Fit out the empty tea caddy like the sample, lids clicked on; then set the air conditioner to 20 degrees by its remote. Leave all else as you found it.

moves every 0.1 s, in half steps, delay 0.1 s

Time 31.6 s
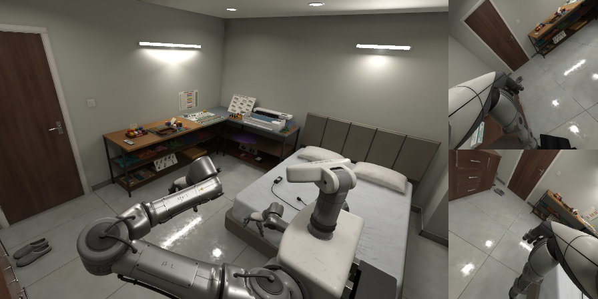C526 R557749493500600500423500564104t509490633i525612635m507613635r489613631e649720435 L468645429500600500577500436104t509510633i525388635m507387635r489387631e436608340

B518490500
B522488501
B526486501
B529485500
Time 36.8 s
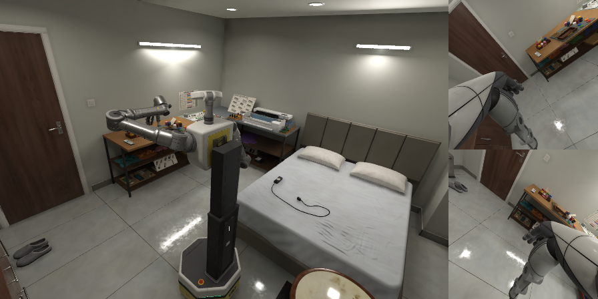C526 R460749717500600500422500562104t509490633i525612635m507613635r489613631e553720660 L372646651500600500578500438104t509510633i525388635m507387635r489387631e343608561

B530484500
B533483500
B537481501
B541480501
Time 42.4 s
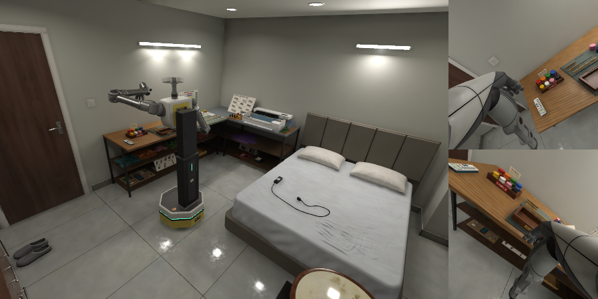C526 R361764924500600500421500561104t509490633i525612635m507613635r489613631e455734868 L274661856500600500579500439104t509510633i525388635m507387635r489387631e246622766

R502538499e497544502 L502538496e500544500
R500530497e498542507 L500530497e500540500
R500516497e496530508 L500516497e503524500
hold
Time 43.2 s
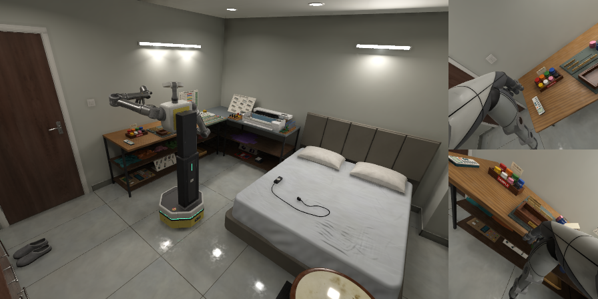C526 R361771924500600500421500561104t509490633i525612635m507613635r489613631e455742869 L274667856500600500579500439104t509510633i525388635m507387635r489387631e246630766

R499490498500498500500 L484544462500512500500
R498486497 L473566442500518500500
R496484495500496500500 L468576432500522500500
R496480495 L464582427502524499500
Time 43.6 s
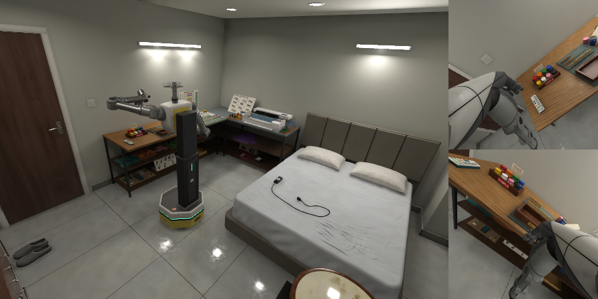C526 R360769924500600500420500560104t509490633i525612635m507613635r489613631e455742870 L269679847500600500571500430104t509510633i525388635m506387635r489387631e244639750

R496480495500496500500 L468582432502524499500e505584392
R498482497 L477564447500520500500e507646437
R497486500500498500500 L484546462500512500500e512684473
R498488501500498500500 L484540469500508500500e523672487
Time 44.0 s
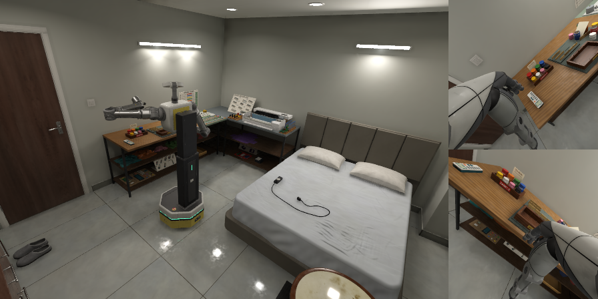C526 R359765923500600500419500558104t509490633i525612635m507613635r489613631e455741873 L264693835500600500561500420104t509510633i525388635m506387635r489387631e245665735

R498490501500496500500 L485538471500508500500e530632487
R499484498 L485542464498512501500e534598469
R498478497500496500500 L478560449498516501500e541566428
R495472496500494500500 L470576435500522500500e551540395
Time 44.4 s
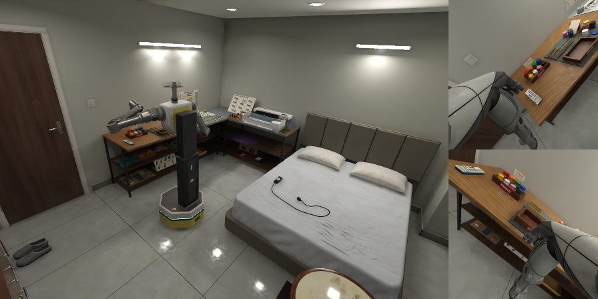C526 R358762924500600500417500556104t509490633i525612635m507613635r489613631e454740875 L259703828500600500553500415104t509510633i525388635m506387635r489387631e253687726

R494470495500494500500 L466582430500524500500
R495470496501494502500 L466584430500522500500
R494472499 L465584431500522500500
R496474501500496500500 L465584431500524500500
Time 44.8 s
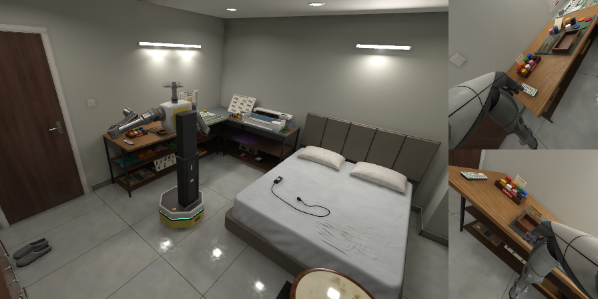C526 R357756923500600500415500553104t509490633i525612635m507613635r489613631e454739880 L252721813500600500538500407104t509510633i525388635m506387635r489387631e264689703

R494476499500496500500 L468582432500524500500
R496478498500494500500 L468584432500522500500
R497480500 L468582432500522500500
R499484498500498500500 L470576435501522502500
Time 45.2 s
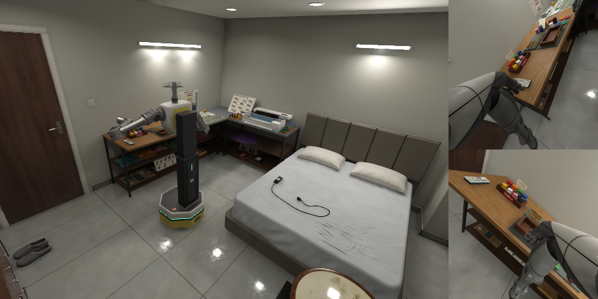C526 R356752923500600500413500550104t509490633i525612635m507613635r489613631e453738883 L245738799501600500521500402104t509510633i525388635m506387635r489387631e273685690

R499488498500498500500 L475566444501518502500
R500490500 L481548459498514501500
L491522479
L498504494
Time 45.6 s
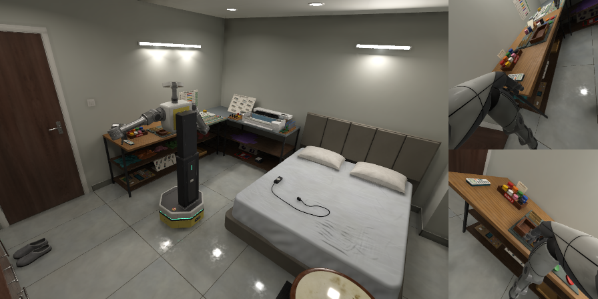C526 R355750923500600500413500549104t509490633i525612635m507613635r489613631e452737885 L240749790500600500511500401104t509510633i525388635m506387635r489387631e275682686

L503498500
hold
hold
hold
R503498498 L503496500
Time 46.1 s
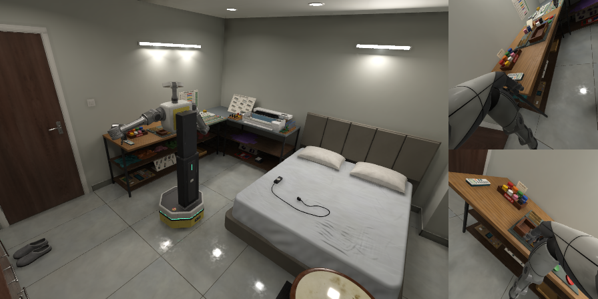C526 R355750923500600500413500549104t509490633i525612635m507613635r489613631e452737885 L240749791500600500511500401104t509510633i525388635m506387635r489387631e275682686

L506496501
hold
hold
hold
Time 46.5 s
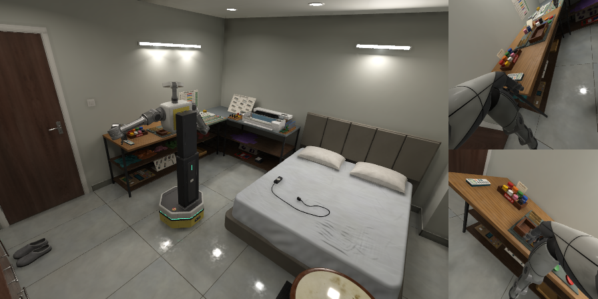C526 R355750923500600500413500549104t509490633i525612635m507613635r489613631e452737885 L240749791500600500511500401104t509510633i525388635m506387635r489387631e275682686

B501499500
B504495500
B508488500
L502498503500500500500 B513480499
B518472499
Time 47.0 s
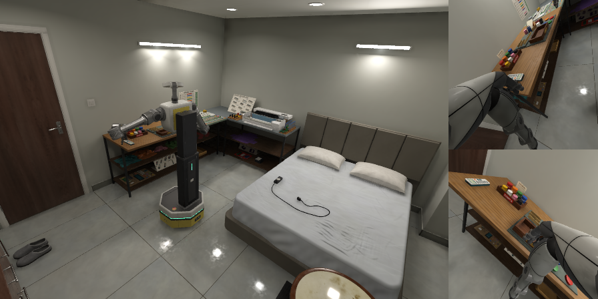C526 R355749926500600501413500549104t509490633i525612635m507613635r489613631e452737890 L240749794500600500511500401104t509510633i525388635m506387635r489387631e275682692

B522465499
B526460499
B530454498
B533449498
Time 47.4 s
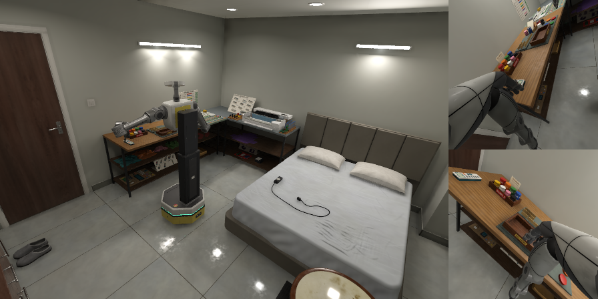C526 R358750945500600500413500549104t509490633i525612635m507613635r489613631e454737909 L242749813500600500511500401104t509510633i525388635m506387635r489387631e276682712

B536445498
B538442498
B539440497
B540439497
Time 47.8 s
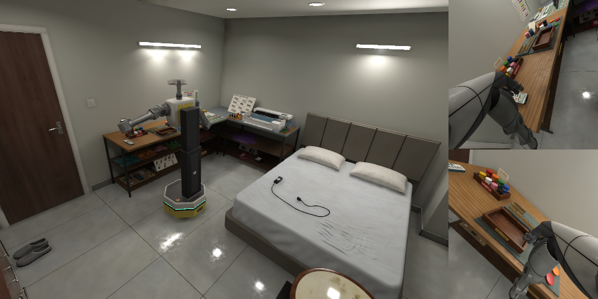C526 R361750972500600500413500550104t509490633i525612635m507613635r489613631e457737937 L244749842500600500510500401104t509510633i525388635m506387635r489387631e278682741

B540439498
B540439498
B538441498
B536443498
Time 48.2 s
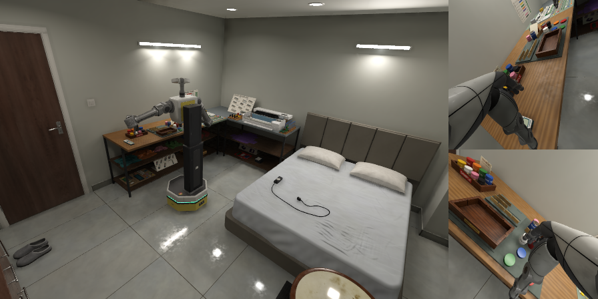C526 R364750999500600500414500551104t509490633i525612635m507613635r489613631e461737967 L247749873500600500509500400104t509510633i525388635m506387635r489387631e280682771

B534447498
B531452498
L500498497 B528458498
B524463499
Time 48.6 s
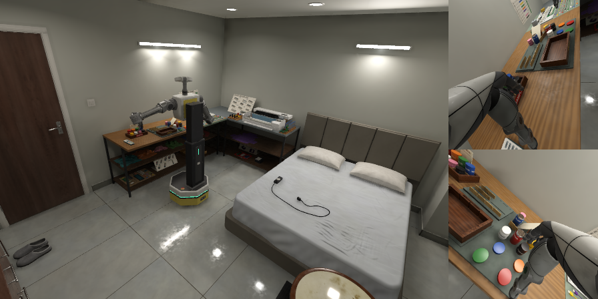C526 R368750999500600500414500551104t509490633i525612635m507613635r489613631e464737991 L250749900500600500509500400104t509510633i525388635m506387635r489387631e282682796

B520470499
B516476499
B511484499
B505492500
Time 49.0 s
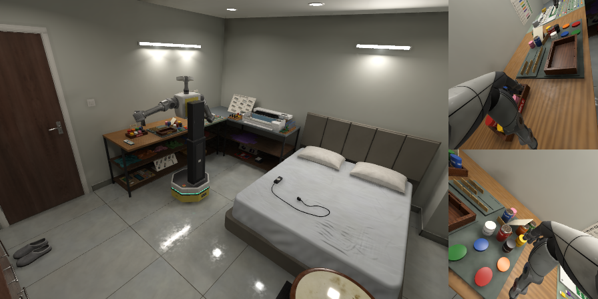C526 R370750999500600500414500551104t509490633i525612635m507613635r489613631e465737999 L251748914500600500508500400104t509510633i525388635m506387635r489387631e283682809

hold
hold
hold
hold
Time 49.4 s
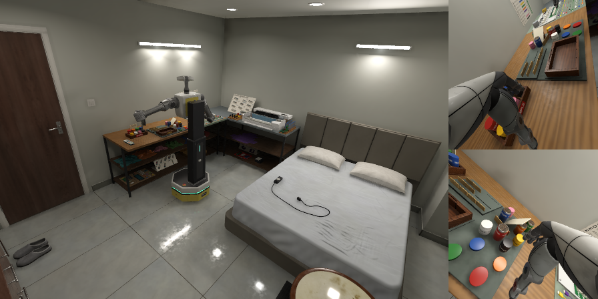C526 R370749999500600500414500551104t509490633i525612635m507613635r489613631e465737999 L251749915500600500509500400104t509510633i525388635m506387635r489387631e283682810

hold
hold
hold
hold
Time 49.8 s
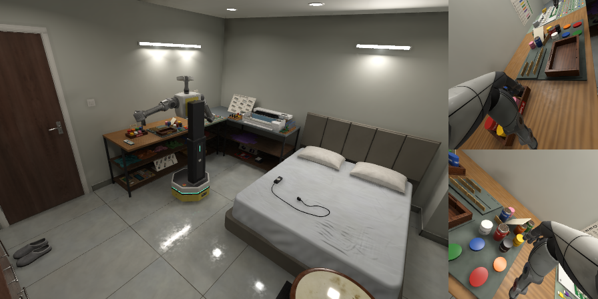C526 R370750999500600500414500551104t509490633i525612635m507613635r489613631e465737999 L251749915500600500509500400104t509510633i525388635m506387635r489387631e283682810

hold
Rr500498500
Rr499474500
Ri501500500r499442481
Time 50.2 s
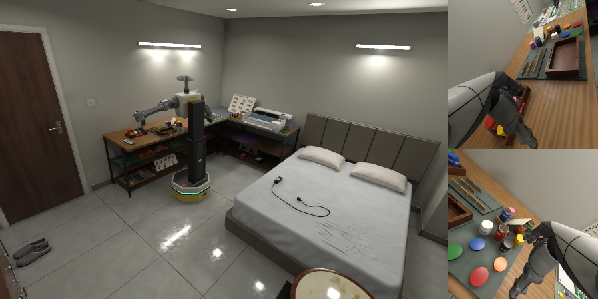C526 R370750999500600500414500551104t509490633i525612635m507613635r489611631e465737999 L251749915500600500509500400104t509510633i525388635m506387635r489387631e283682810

Rr500437454
Rr501462446
Rr502487464
hold
